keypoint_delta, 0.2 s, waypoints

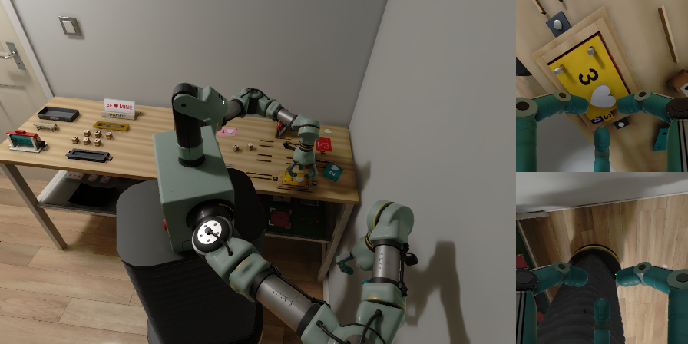R 307 759 413, 0 100 1, -68 1 -73, 36, tips 0 -26 133, 23 13 133, -23 13 133. L 232 942 979, 0 100 0, 10 0 99, 36, tips 0 26 133, 22 -13 133, -23 -13 133. Base. Camera 990, 3 69 72, 100 -5 0

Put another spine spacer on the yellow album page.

R500500500503500504497500497t500500500i500500500m500500500 L495491503499501496500501505t500500500i500500500m500500500 B500500500
